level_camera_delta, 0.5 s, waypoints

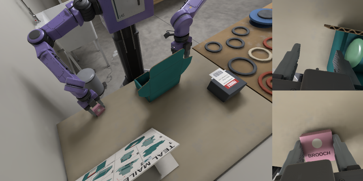R -317 634 313, 14 98 -12, -66 0 -75, 55. L 169 541 534, 10 98 -15, -84 0 -55, 65. Base. Camera 653, -13 83 55, 99 15 0

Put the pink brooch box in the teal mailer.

R500480500500500500496 L500500500 B500500500
